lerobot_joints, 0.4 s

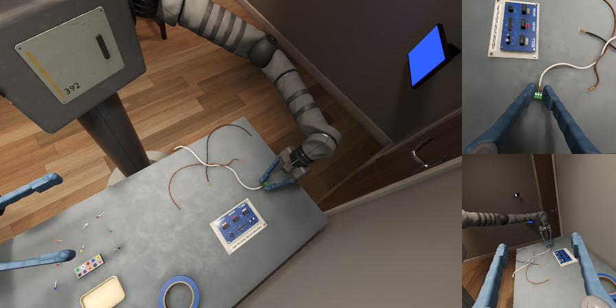R joints -5 23 44 142 -98 101 -60, 337 -235 339, 46 89 -7, 89 -46 -3, 124. L joints 66 35 -73 63 -109 100 -122, 592 198 30, -20 -46 -87, -92 40 0, 14. Camera 574 -141 769, -18 42 -89, 78 62 13
{"right_j1.pos": -5.4, "right_j2.pos": 23.2, "right_j3.pos": 43.9, "right_j4.pos": 142.1, "right_j5.pos": -98.3, "right_j6.pos": 100.8, "right_j7.pos": -59.6, "right_grip.pos": 100, "left_j1.pos": 65.8, "left_j2.pos": 35.3, "left_j3.pos": -73.1, "left_j4.pos": 62.9, "left_j5.pos": -109.1, "left_j6.pos": 100.1, "left_j7.pos": -122.0, "left_grip.pos": 11}

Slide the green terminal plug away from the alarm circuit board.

{"right_j1.pos": -5.4, "right_j2.pos": 23.2, "right_j3.pos": 43.9, "right_j4.pos": 142.0, "right_j5.pos": -98.2, "right_j6.pos": 100.8, "right_j7.pos": -59.7, "right_grip.pos": 100, "left_j1.pos": 72.2, "left_j2.pos": 26.5, "left_j3.pos": -83.8, "left_j4.pos": 46.5, "left_j5.pos": -109.7, "left_j6.pos": 111.1, "left_j7.pos": -152.5, "left_grip.pos": 0}
